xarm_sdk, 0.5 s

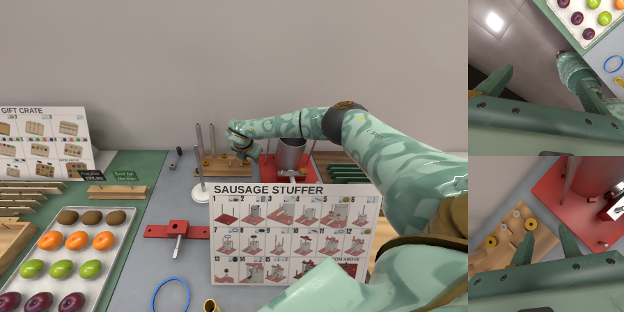R 563 -375 84, 18 -40 -90, -89 -45 2, 43. L 301 443 342, 1 0 -100, 0 -100 0, 110. Base. Camera 117 -41 624, 63 -36 -69, -49 -87 0
right.set_servo_cartesian([563.0, -374.5, 84.4, 178.7, -26.0, -62.4])
right.set_gripper_position(335)
left.set_servo_cartesian([300.9, 442.5, 342.5, 179.8, -0.3, 0.0])
left.set_gripper_position(850)
base.move(0.0, 0.0, 0.0)

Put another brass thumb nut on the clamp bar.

right.set_servo_cartesian([605.8, -382.3, 75.1, 179.8, -28.3, -75.4])
left.set_servo_cartesian([300.6, 442.6, 342.4, 179.8, -0.3, 0.0])
